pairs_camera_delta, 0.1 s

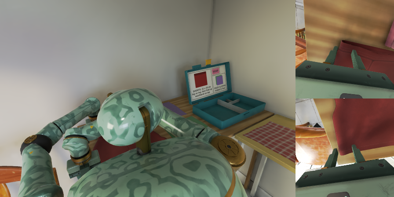R -232 332 581, 8 91 40, 89 -24 39, 45. L -279 216 844, 4 88 48, 90 -24 37, 44. Base. Camera 544, -8 -91 -40

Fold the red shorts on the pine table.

R: position x=+1 y=+9 z=+4 rotation rx=+0.1 ry=+0.0 rz=+0.1 | L: position x=+1 y=+10 z=+4 rotation rx=+0.0 ry=+0.0 rz=+0.0 | base forward=+0 left=+0 turn_left=+0.0
